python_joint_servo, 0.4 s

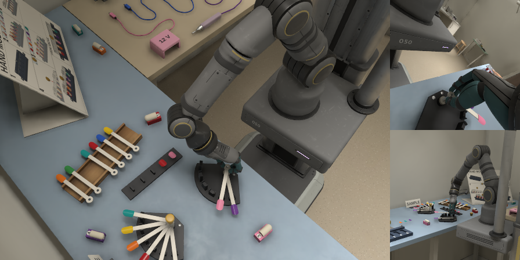R joints 18 26 -2 114 31 72 -147, 349 -21 857, -6 4 -100, -34 94 6, 11, tips 13 28 104, 18 52 105, 4 52 105. Torso joints 514. Base. Camera 742 186 1717, -42 -34 -84, -64 77 1
arm.servo_j([0.319, 0.456, -0.027, 1.994, 0.539, 1.265, -2.567])
arm.gripper.move(0.011)
arm.move_thumb(0.013, 0.028, 0.104)
arm.move_index(0.018, 0.052, 0.105)
arm.move_middle(0.004, 0.052, 0.105)
torso.move(0.514)
base.move(0.000, 0.000, 0.000)

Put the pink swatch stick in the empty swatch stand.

arm.servo_j([0.291, 0.532, -0.061, 1.987, 0.567, 1.221, -2.616])
arm.gripper.move(0.000)
arm.move_thumb(0.014, 0.036, 0.102)
arm.move_index(0.018, 0.049, 0.104)
arm.move_middle(0.004, 0.049, 0.104)
torso.move(0.515)
